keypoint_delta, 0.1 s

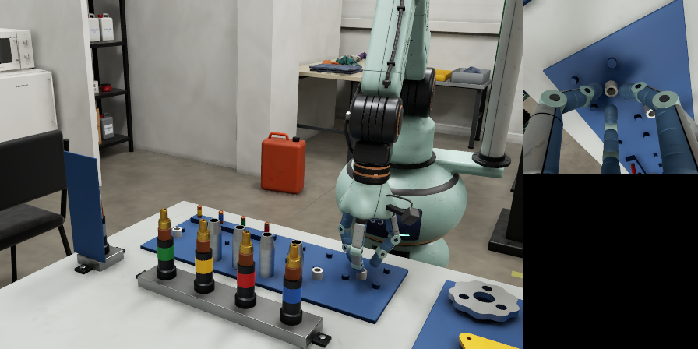R 185 425 810, 0 100 0, -100 0 -8, 25, tips 0 -21 146, 17 11 146, -18 11 147. Base. Camera 469, 1 32 95, 100 -2 0

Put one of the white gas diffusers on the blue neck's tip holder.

R500503500495501499504501500t500500500i499500500m501501500 B500500500
